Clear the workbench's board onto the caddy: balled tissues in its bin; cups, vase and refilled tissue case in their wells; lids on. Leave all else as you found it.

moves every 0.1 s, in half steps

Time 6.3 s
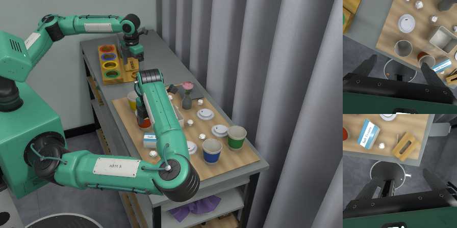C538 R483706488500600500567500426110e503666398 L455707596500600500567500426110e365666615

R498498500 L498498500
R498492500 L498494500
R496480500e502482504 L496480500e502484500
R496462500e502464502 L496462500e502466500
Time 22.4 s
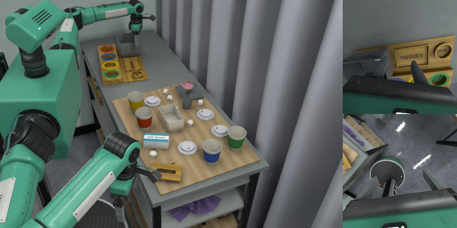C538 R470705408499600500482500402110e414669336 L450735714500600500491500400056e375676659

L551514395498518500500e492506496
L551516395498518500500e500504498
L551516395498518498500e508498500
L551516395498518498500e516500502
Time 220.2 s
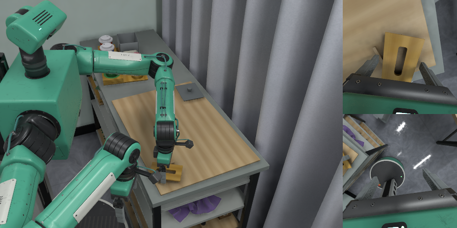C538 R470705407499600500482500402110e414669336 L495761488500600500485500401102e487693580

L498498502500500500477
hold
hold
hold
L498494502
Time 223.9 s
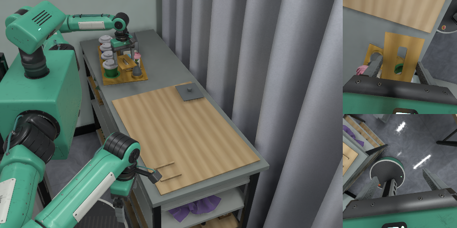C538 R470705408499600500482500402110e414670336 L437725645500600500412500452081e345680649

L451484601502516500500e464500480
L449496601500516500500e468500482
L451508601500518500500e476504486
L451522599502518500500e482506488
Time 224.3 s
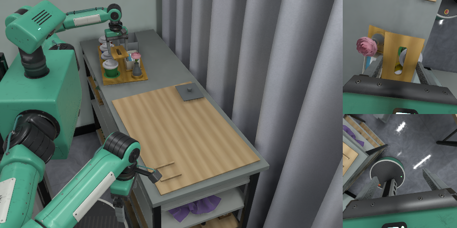C538 R470705408500600500482500402110e414670336 L427724667500600499407500463081e338681645

L451530597502518500500
L453528593502516500500
L461524575502514500500
L471516554502510500500
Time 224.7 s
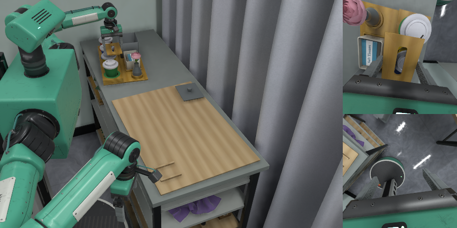C538 R470705408499600500482500402110e414669336 L418729685500600499404500473081e335680643

L486508528e500506500
hold
hold
L498496498
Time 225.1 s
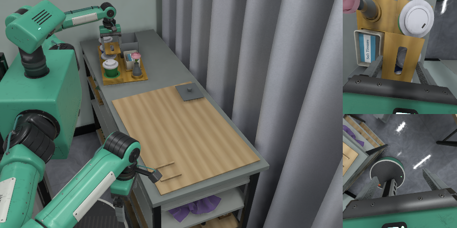C538 R470705408499600500482500402110e414669336 L415731690500600500403500476081e335681643

hold
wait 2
L500498496
hold
hold
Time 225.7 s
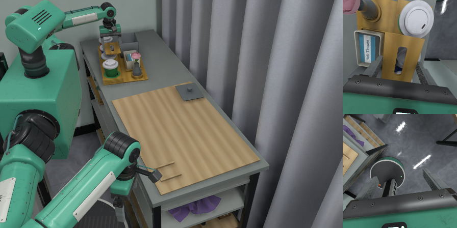C538 R470705408499600500482500402110e414669336 L415731690500600500403500476081e335681643

hold
L514502506498500502500
L534506514496500504500
L560514525494500506500
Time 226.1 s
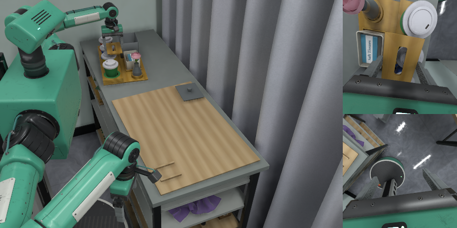C538 R470705408500600500482500402110e414669336 L419732691499600498403498476081e340680646

L576520531494500508500
L584530533492500510500
L578538531494500508500
L556540525496500506500
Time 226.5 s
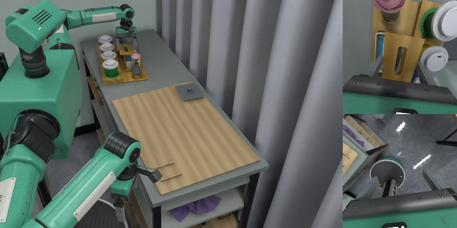C538 R471705408499600500482500402110e414669336 L434737697493599492403491476081e360678655

L532538514498500502500
L514530506
L504522502500500500500
L502512504
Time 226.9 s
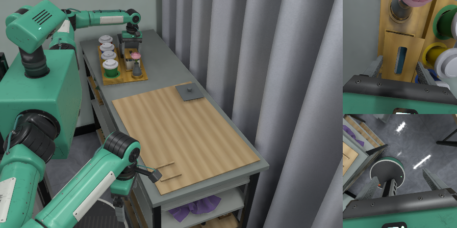C538 R470705408500600500482500402110e414669336 L440745700491599490403489476081e368677657

L504504506
L502504504506500494500e494508498
L498506500510502488500
L494508496512502486500
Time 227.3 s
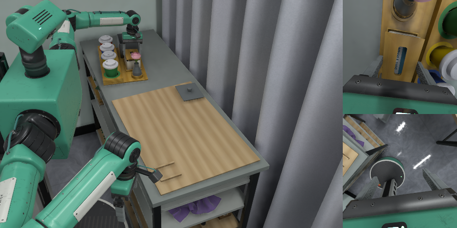C538 R471705408499600500482500402110e414669336 L441748702494600494403493477081e366678657

L494506496512500488500
L498502496
L498498496
L498498498500500500500
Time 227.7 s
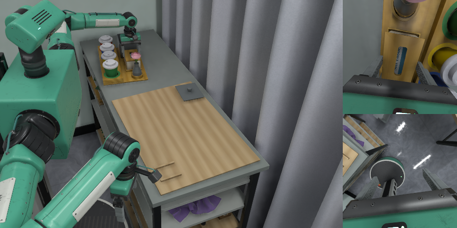C538 R470705408500600500482500402110e414669336 L441749701500600500403500476081e362678655

L498498498
hold
hold
L498498498500500500514
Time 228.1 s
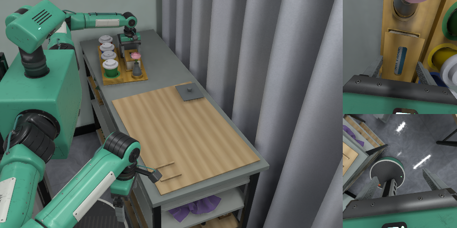C538 R470705408499600500482500402110e414669336 L441749701500600500403500476081e361679655

hold
hold
hold
L500486498
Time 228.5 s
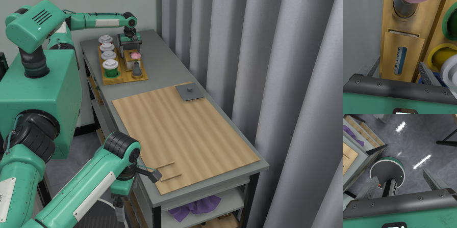C538 R470705408499600500482500402110e414669336 L441749701500600499403500476095e361678655

L504464496
L518442482
L540428465502498500500
L559424451
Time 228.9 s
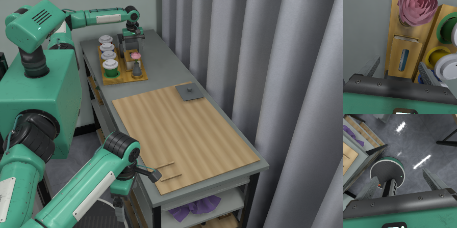C538 R470705408500600500482500402110e414669336 L447736696500600500403500475095e362678656

L567424443500498500500
L571432439498498500460
L575444435498498500460
L581464431500498500471
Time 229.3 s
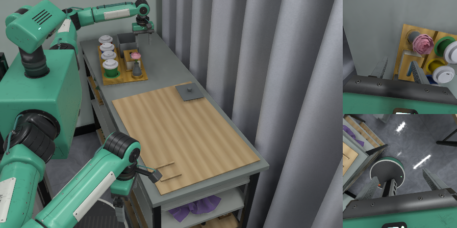C538 R470705408499600500482500402110e414669336 L463723684500600500403500474055e372677658

L585484427500498498500
L587502427500498498500
L587518427500498500500
L585528427500498500500
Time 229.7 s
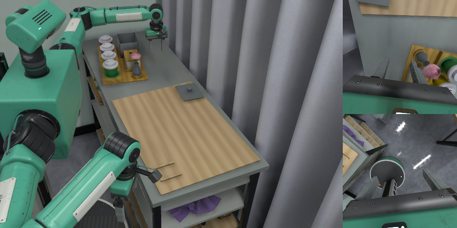C538 R470705408500600500482500402110e414669336 L481725668500600500404500473052e387675660

L585530427500496498500
L585530429
Re502500502 L585530429500498500500e590494489
L585532427500498500500e592492485
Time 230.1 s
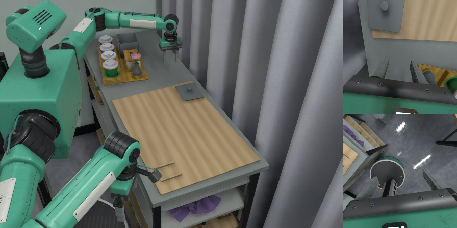C538 R470705408500600500482500402110e414669336 L500732654499600500404500471052e405675659

L585530429
L583532429500498498500
L583530429500496498500
L573526437
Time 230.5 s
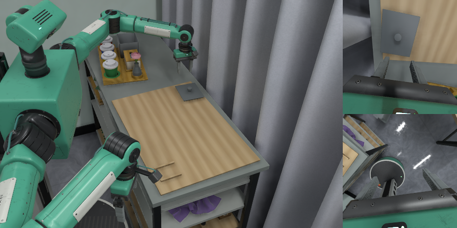C538 R470705408499600500482500402110e414669336 L516738641500600500405500469052e424676654

L557520451
L534512468
hold
hold
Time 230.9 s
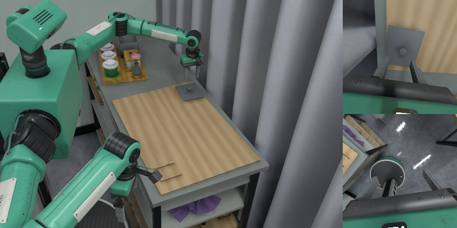C538 R471705408499600500482500402110e414669336 L525742633500600500405500468052e434677650

hold
L498498500
L500502498
L498514498
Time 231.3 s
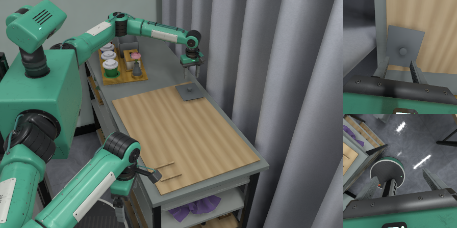C538 R470705408500600500482500402110e414669336 L525742633500600500405500468052e434677650

L494528496e506500498
L492550492
L492562488498500500500
L492560490
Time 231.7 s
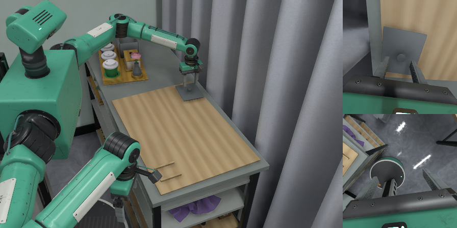C538 R470705408500600500482500402110e414670336 L524752632500600500405500468052e434679650

L494546494
L496534496
L496526496
L498514498
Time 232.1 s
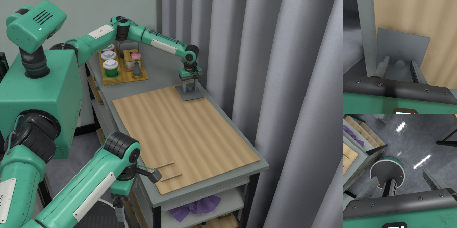C538 R470705408500600500482500402110e414670336 L523761631500600499405500468052e435682649

hold
hold
L498496500500500500465
hold
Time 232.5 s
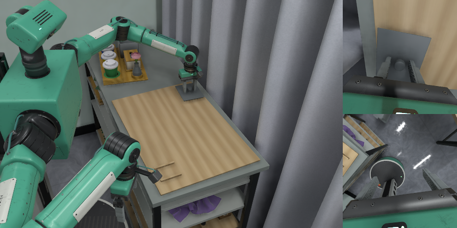C538 R470705408499600500482500402110e414670336 L523761631500600499405500468033e435682649

hold
hold
L498494500
L498478502
L492458508500500500490
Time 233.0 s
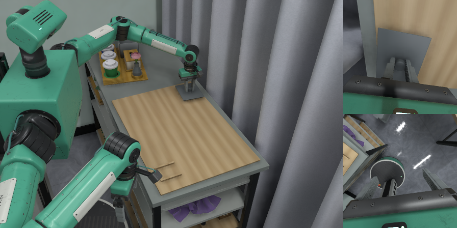C538 R471705408499600500482500402110e414670336 L523761631500600499405500468025e435682649

L476446526
L459444545500502500500
L443450565
L435454577500502500500
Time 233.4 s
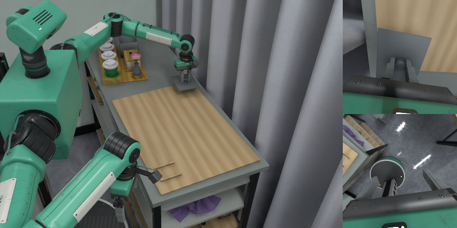C538 R470705408499600500482500402110e414670336 L516749640500600499405500469025e425679654

L431456581
L431456581500502502500
L431456581
L431454581500502500500
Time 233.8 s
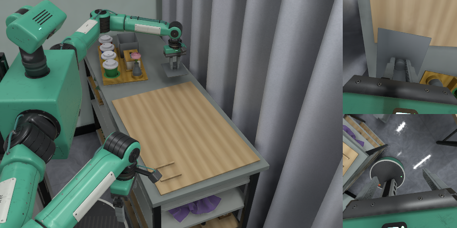C538 R470705408499600500482500402110e414670336 L501740657500600499404499470025e409677658

L429456579500504500500
L429456579
L431456581502502500500
L433454581502502500500
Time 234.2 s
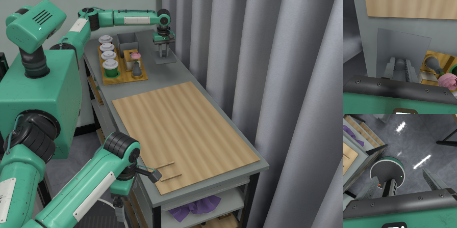C538 R470705408499600500482500402110e414670336 L487731674500600499404500473025e395676660

L431456579
L431456579500502500500
L429462581500502500500
L429472583500502500500
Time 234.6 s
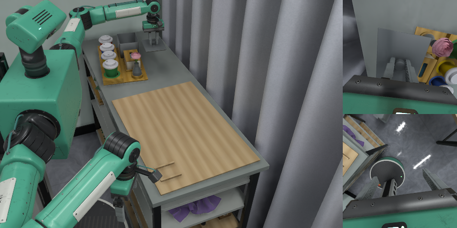C538 R470705408499600500482500402110e414670336 L472722691500600499403500474025e385675660

L429500581502502502500
Re502500498 L433524575502504500500e476508498
L447534559
L463526542
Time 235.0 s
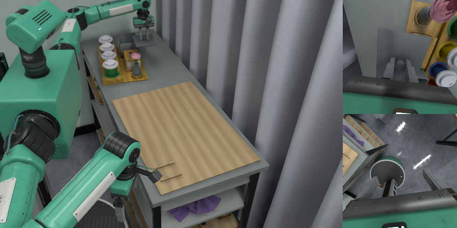C538 R470705408499600500482500402110e414670336 L459726707500600499403500476025e380676659

L480514520
hold
hold
hold
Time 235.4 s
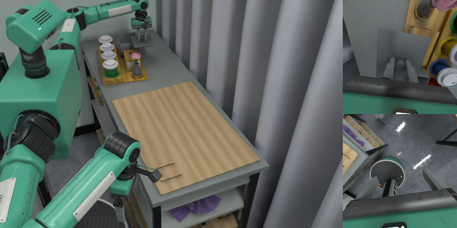C538 R470705408499600500482500402110e414670336 L456728710500600500403500476025e379676659

hold
hold
L486498512
L474498528498500498500
L455498549498500496500
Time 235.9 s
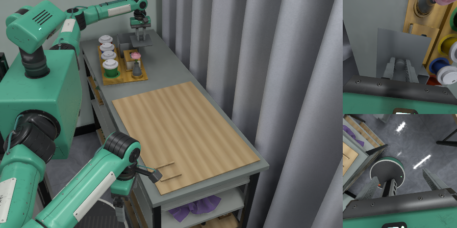C538 R471705408499600500482500402110e414670336 L455728712500600499403500476025e378676659

L443500565498500494500
L435502573498500494500
L435500573498500494500
L437500569498500494500
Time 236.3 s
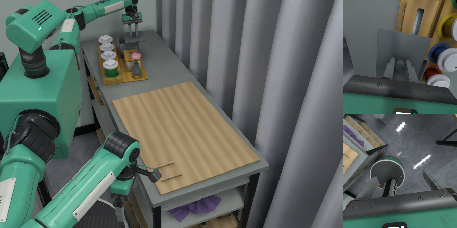C538 R470705408500600500482500402110e414670336 L443729726505600497403504476025e378676659

L441502563498500494500
L455510547
L474516528500500498500
L488520512
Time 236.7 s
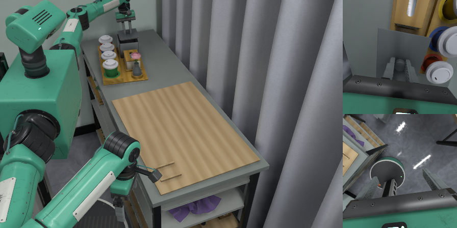C538 R470705408500600500482500402110e414670336 L433731738508600495403507476025e383676659

L492518504
L492510502
L490504502
L492504500502500504500
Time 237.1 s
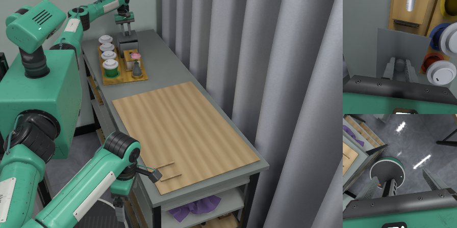C538 R470705408499600500482500402110e414670336 L431735740509600495403507476025e384676660

L498506498506500508500
L500508496508500512500
L500508496506500512500
L502506496
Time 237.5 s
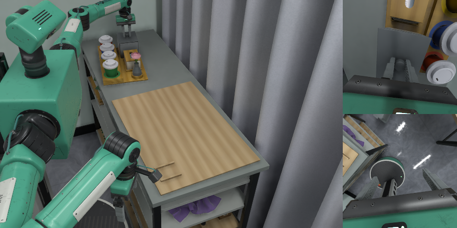C538 R470705408499600500482500402110e414670336 L431737739501600499403501476025e384676660

L502504498
hold
hold
hold
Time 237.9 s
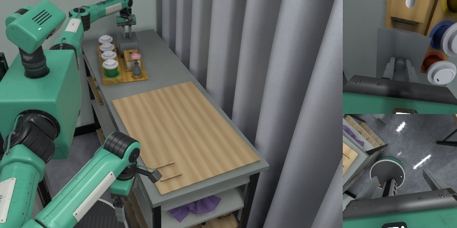C538 R470705408500600500482500402110e414670336 L431738739500600499403500476025e385676660

L498500498500500502514
hold
hold
hold
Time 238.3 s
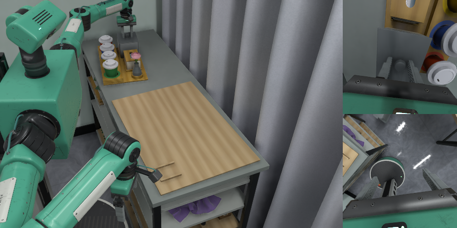C538 R471705408499600500482500402110e414670336 L431739739500600499403499476039e385676660

L498492496
L498476498
L498454498
L498426496
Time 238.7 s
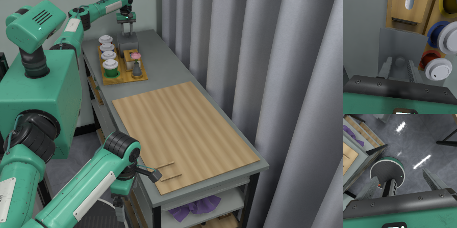C538 R470705408499600500482500402110e414670336 L431732739500600499403499476039e384676660

L500408490
L502408472
Re502500498 L507416452e466506498
L507422434e456510495
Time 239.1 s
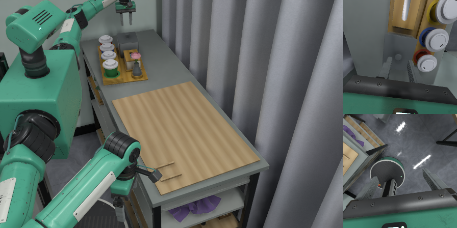C538 R470705408500600500482500402110e414670336 L432714733500600500403500476039e380676659

L511426424e458510493
L511428418e466510494
L511432420
L509444436
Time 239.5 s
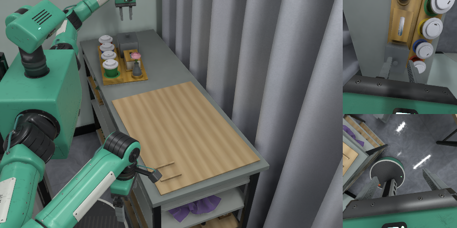C538 R470705408500600500482500402110e414670336 L435701718499600500403500476039e372678658

L505460454
L502478474
hold
hold
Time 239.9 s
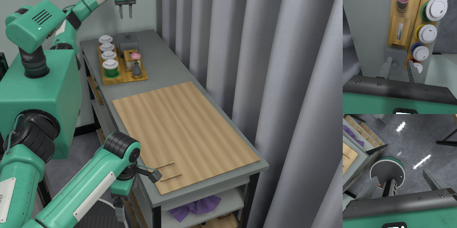C538 R470705408499600500482500402110e414670336 L435696713499600500403499476039e371678658

hold
hold
hold
hold
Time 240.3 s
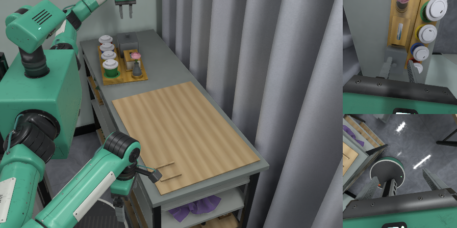C538 R470705408499600500482500402110e414670336 L435696713499600500403499476039e371678658

hold
hold
hold
hold
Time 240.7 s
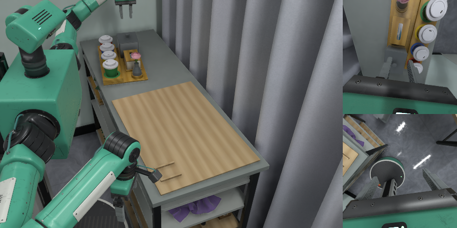C538 R470705408500600500482500402110e414670336 L435696713499600500403499476039e371678658

done
